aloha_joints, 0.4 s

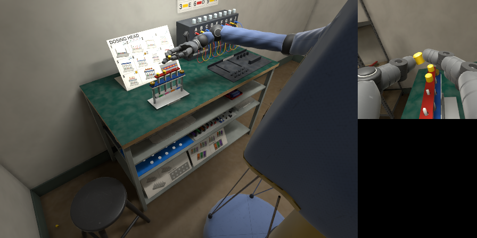R joints 51 49 -55 103 -36 44 165, 722 -31 1043, -14 99 -2, 93 13 -34, 28, tips 0 -14 177, 15 17 177, -15 57 178. Torso joints 670. Base. Camera 25 554 1474, 54 -49 -68, -67 -74 -1
[0.884, 0.848, -0.957, 1.800, -0.625, 0.765, 2.876, 0.18, 0.000, -0.014, 0.177, 0.015, 0.017, 0.177, -0.015, 0.057, 0.178, 0.670, 0.000, 0.000, 0.000]

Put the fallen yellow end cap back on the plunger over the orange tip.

[0.837, 0.841, -0.966, 1.775, -0.613, 0.778, 2.963, 0.08, 0.000, -0.010, 0.176, 0.015, 0.013, 0.176, -0.015, 0.057, 0.178, 0.669, 0.000, 0.000, 0.000]
